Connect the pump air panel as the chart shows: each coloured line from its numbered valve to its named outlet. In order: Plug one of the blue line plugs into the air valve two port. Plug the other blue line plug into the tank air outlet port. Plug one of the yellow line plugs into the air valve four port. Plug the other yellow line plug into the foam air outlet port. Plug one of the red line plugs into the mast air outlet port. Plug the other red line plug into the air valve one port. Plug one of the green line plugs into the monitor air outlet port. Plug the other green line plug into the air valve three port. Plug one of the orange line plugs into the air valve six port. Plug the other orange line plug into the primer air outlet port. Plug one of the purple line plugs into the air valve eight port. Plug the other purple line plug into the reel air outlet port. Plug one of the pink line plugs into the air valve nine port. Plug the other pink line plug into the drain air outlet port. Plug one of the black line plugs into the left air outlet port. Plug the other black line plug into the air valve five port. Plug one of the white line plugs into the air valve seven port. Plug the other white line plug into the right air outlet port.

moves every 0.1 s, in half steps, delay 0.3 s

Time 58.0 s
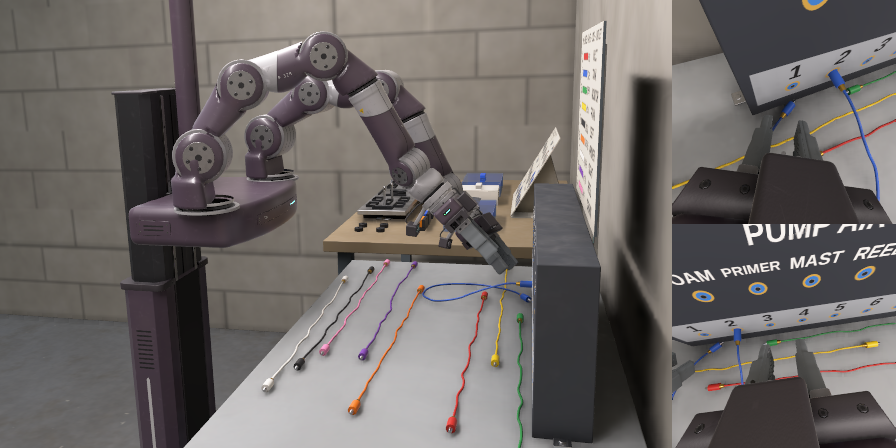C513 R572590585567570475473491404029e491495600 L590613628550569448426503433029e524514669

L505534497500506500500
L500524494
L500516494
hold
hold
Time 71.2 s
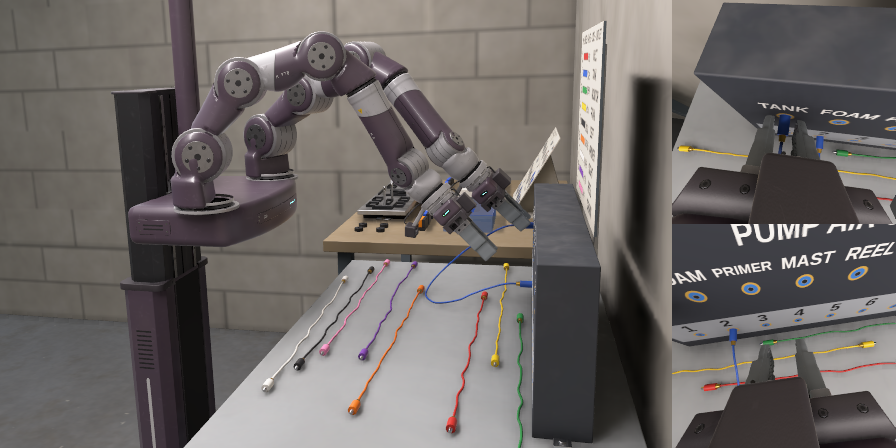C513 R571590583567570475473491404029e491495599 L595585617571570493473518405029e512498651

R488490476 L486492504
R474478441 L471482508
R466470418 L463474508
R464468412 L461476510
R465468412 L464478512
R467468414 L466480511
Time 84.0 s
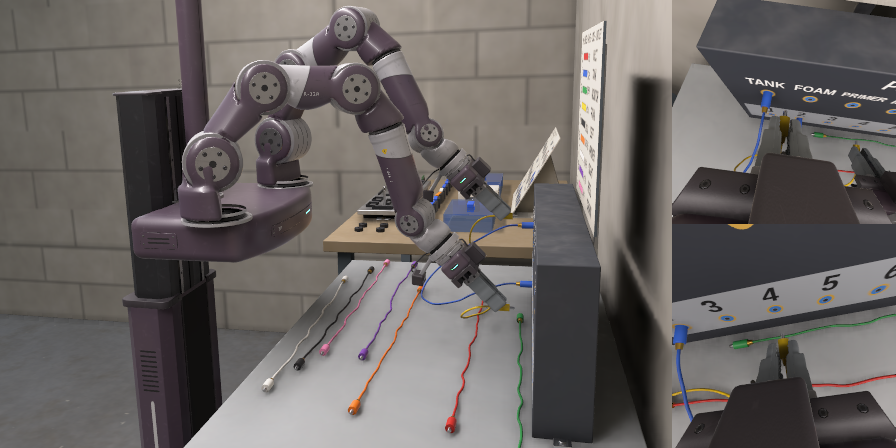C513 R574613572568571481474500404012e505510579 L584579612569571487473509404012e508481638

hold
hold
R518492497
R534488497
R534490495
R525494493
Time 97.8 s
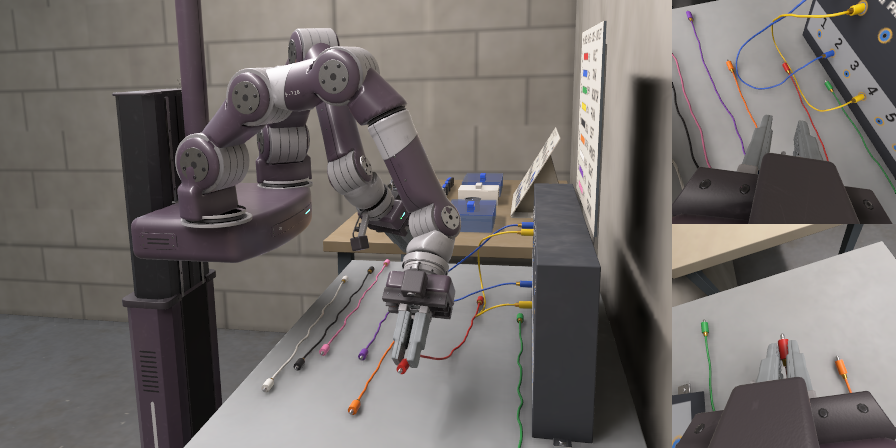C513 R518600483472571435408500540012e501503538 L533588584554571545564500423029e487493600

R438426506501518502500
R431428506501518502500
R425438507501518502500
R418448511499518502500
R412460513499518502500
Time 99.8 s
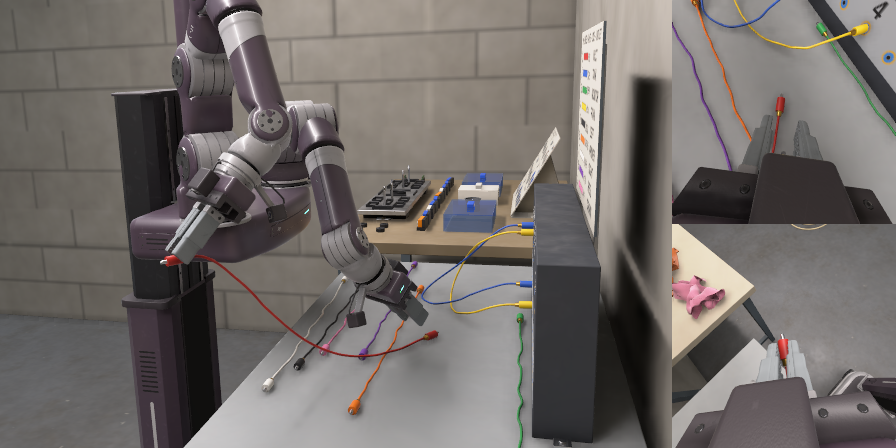C513 R439563492444571458440500580012e452466550 L530614559554571546564500424029e486528583

R497498503
R497498505
hold
hold
hold
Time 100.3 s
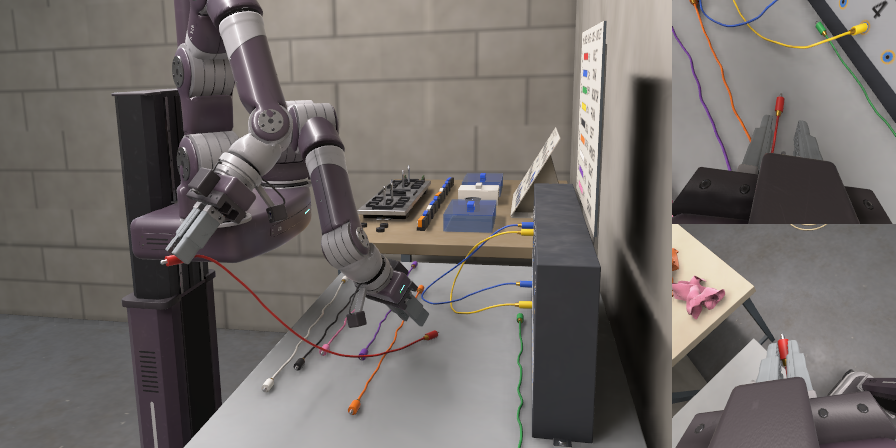C513 R439563492444571458440500580012e452466550 L530614559554571545564500423029e486527584

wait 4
L513510519
L528520536502498499500
L534526541
L531526539
L520530528
L510534516
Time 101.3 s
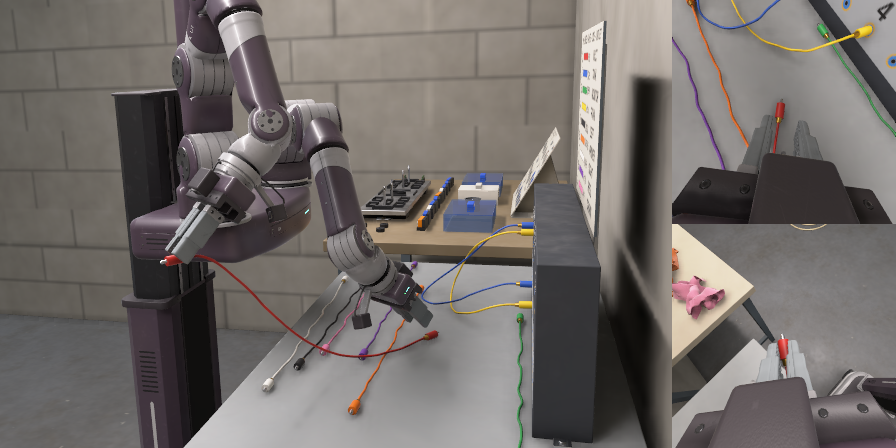C513 R439563492444571458440500580012e452466551 L533616562554570546565500424029e488528584

L502530506
L499520502
L498510501
hold
R499498502
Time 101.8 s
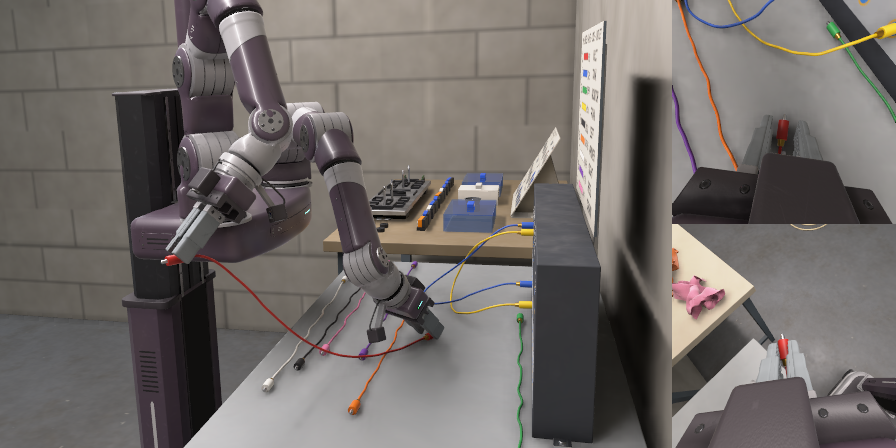C513 R439563492444571458440500580012e452466551 L538625568554570547565501424029e492533585

hold
hold
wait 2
L499502502498500501471
hold
hold
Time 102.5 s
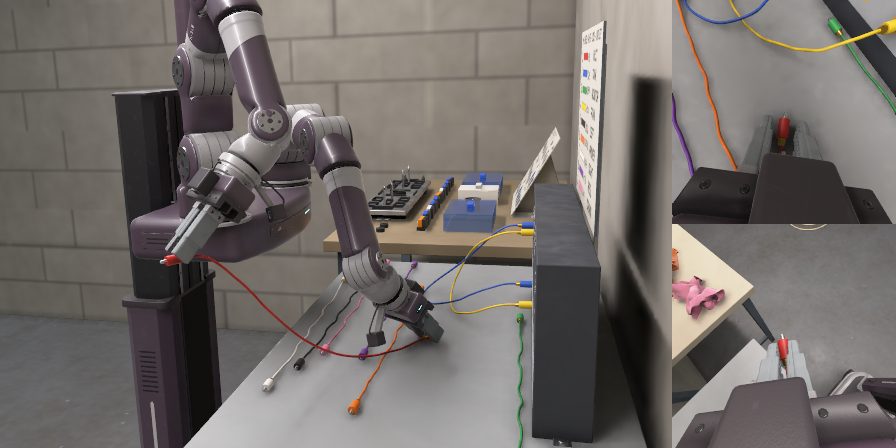C513 R439563492444571458440500580012e452466550 L538626568554570547565500424029e492534585

hold
R508498506500498500500 L502496501
R538500525500486500500 L501472502501504502500
R570502544500474500500 L500442506502508501500
R579504549501466502500 L505432519502512501500
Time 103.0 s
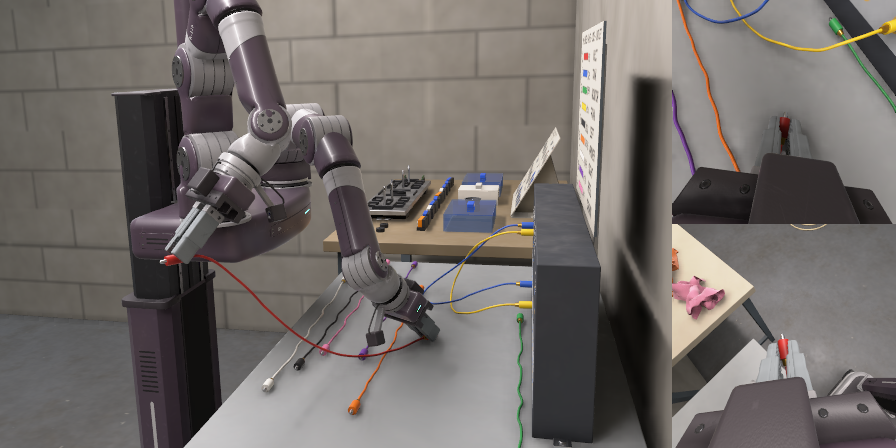C513 R439563492444571458440500580012e452466550 L538626568554570546565500424012e492533585

R576506544502464499500 L516436531503516503500
R570506537502462499500 L525442541505518503500
R569506535502462499500 L531448546507518502500
R570508537502462499500 L533452547507520502500
R570508537502462501500 L536456548505520503500
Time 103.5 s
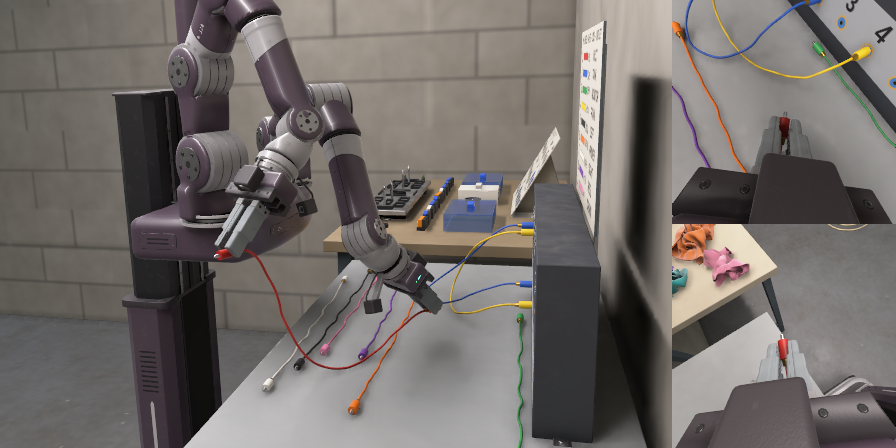C513 R458564502456570444421499561012e455465557 L541612572557571541556502417012e492519588

R570506537502462501500 L536456548505520503500
R568506538502462499500 L534456549506518500500
R568506538502460499500 L534456549506520500500
R570506537502460501500 L534456549507520502500
R570506539501462502500 L536456550505520503500
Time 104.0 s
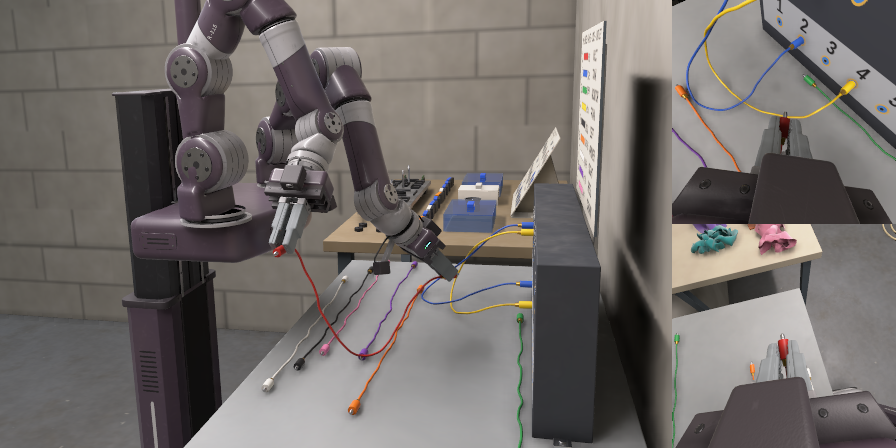C513 R477566512477570433405497530012e458466562 L550600585563571533539508408012e497502598

R570506539500462500500 L536460550504520501500
R570506539500462500500 L536460550506520500500
R570506537502462499500 L534462551506520500500
R570506539502460499500 L537466552506522500500
R568504540500460500500 L537472552506522500500
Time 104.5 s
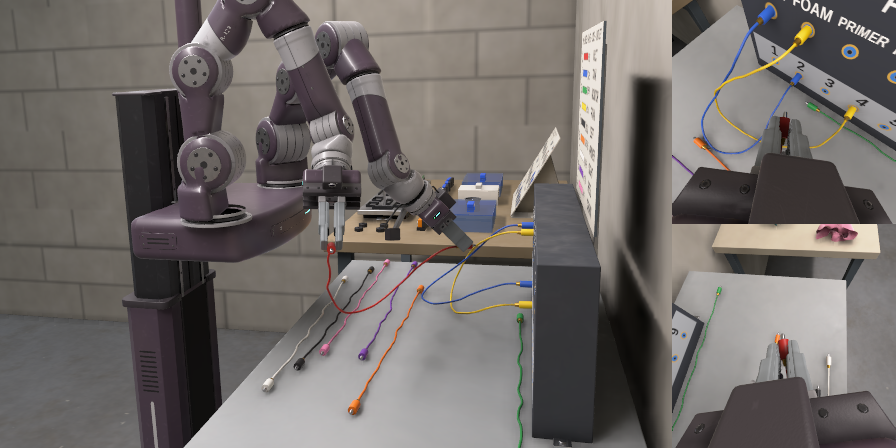C513 R496568522501570429400496495012e463467566 L561589597567570523520513403012e501489612

R570506539501462502500 L537476554506522498500
R570506539501462502500 L540480556506522498500
R571506541500460500500 L540486556508524498500
R569504542500460500500 L539492554508524498500
R568506540500462500500 L539502552506522498500
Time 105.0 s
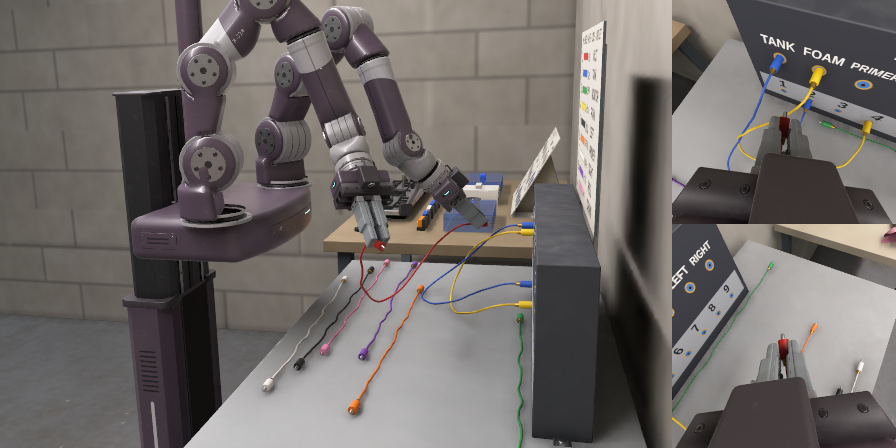C513 R516570532524571433408494461012e468469570 L572581611571570512499519402012e504481626

R570506539500460500500 L539514546506522498500
R568504540500460500500 L532536529504518499500
R568504540500460500500 L522556511504512499500
R568506540500460500500 L514566496
R568508540500462500500 L509568487
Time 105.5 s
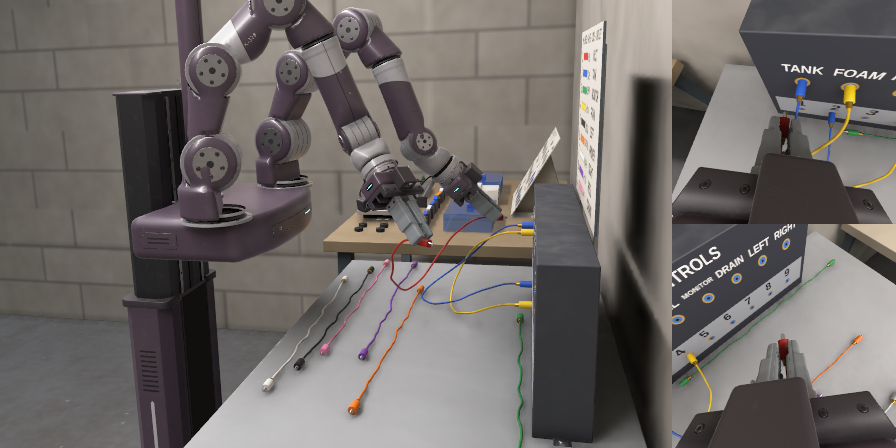C513 R535572542545570445427493432012e474472572 L583583625573569501478525406012e509481638

R568506540500462500500 L506568482
R572508539499462498500 L503568481
R583516534499462498500 L505570480
R585522525502466499500 L504566482
R554516515502480499500 L501540489
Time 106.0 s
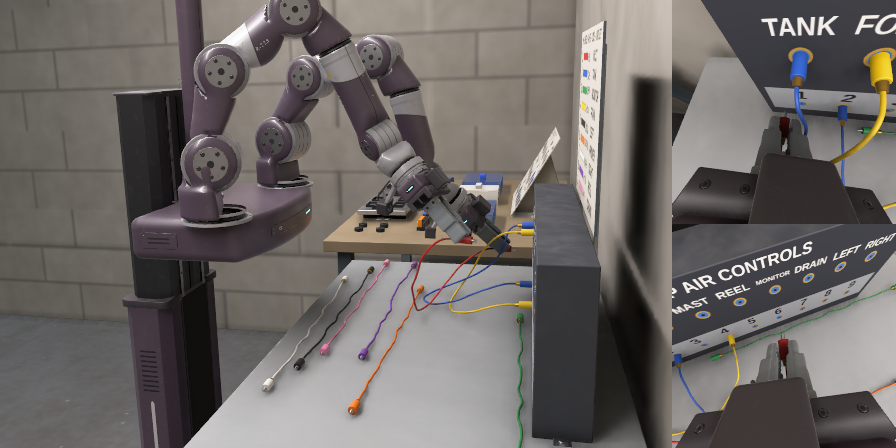C513 R554574553560570463455491411012e480476572 L587601623573569500475526407012e520495635

hold
R499496502499498498500 L495498497
hold
hold
hold
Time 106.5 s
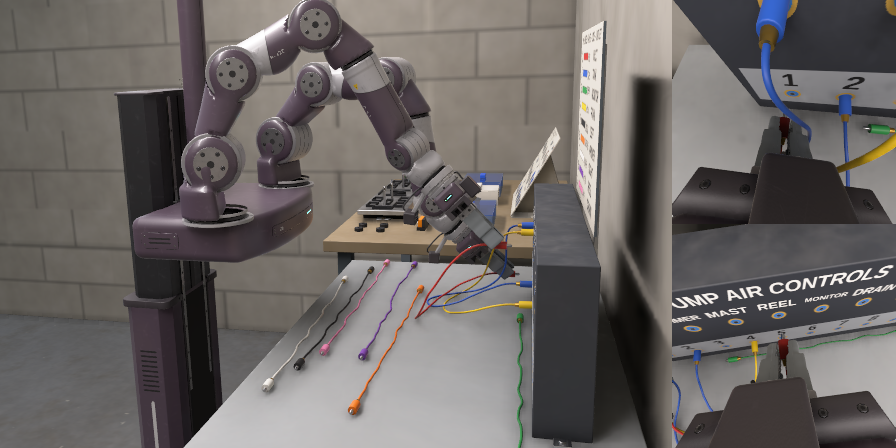C513 R568578558567570475473492404012e488482571 L588612620573569499475526407012e525507631

L511500493
L521498486
L524498488
L522498490500502500500
L521498494
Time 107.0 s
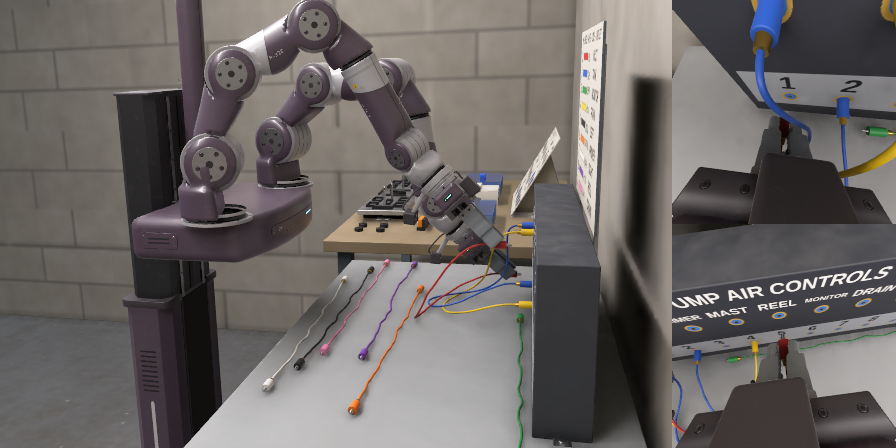C513 R568578558567570475473492404012e488482571 L590612619573568499475526407012e526507631

L517498495
L515498496
L515498496
L517498495
L519498495
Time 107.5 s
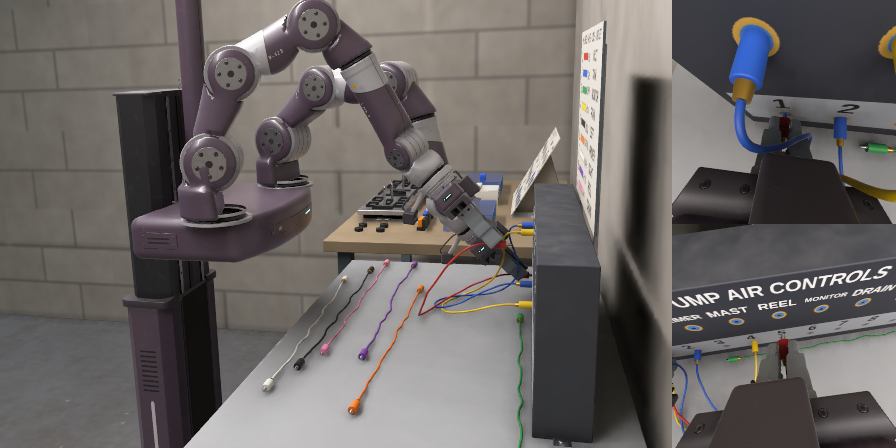C513 R568578558567570475473492404012e488482571 L595613617572569499474526407012e527509630

hold
hold
L502498499
L494498502
L492498500
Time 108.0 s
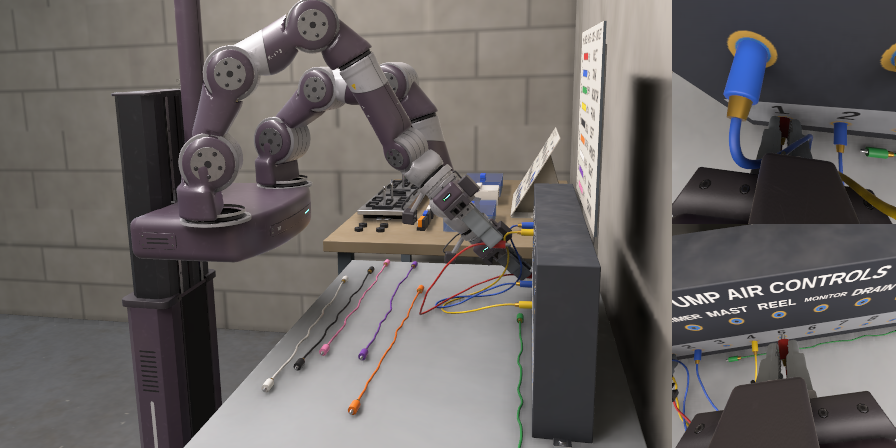C513 R568578558567570475473492404012e488482571 L596613617572569499474526407012e528510630

hold
hold
L494498500500500500517
hold
R498498499 L494496502
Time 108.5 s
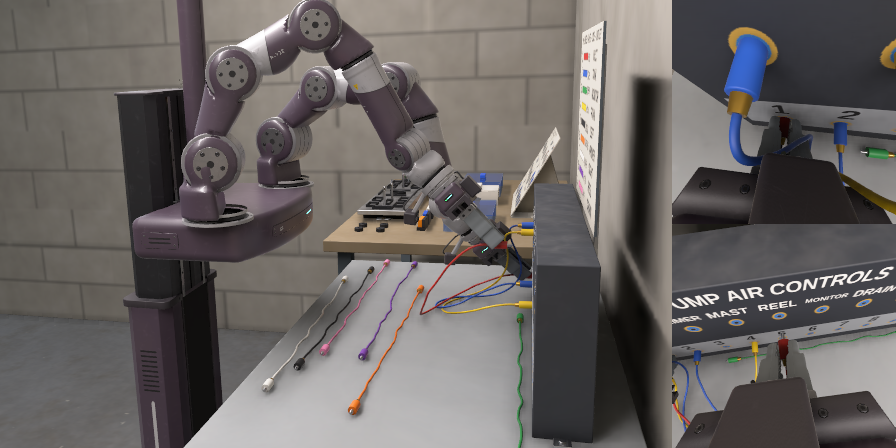C513 R569578558567570475473491404012e488482571 L596613617573568499474526407012e528510630

hold
R496500509 L485486506
R489502528 L459466517
R488504540500498500500 L447442525
R491506546 L451428527
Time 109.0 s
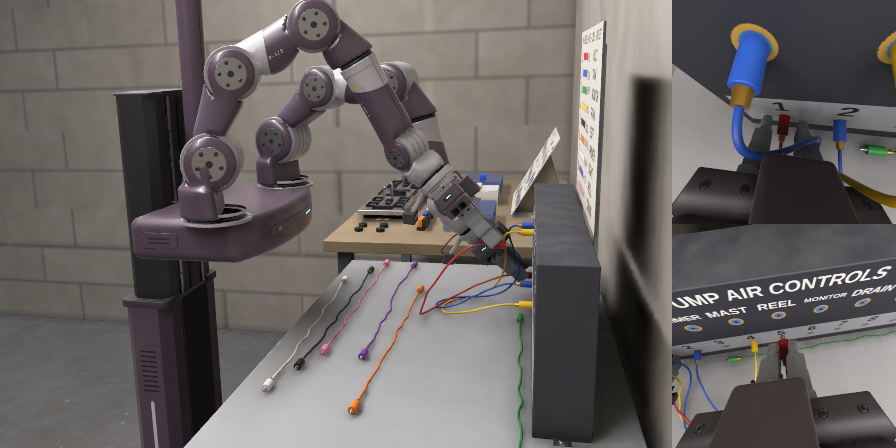C513 R568578558567570475473492404012e488482571 L595612617573568499474526407029e528509630

R503510543 L465422526
R515512540 L478420525
R525516531 L478418527
R533518522 L471420530
R526514512 L473440524
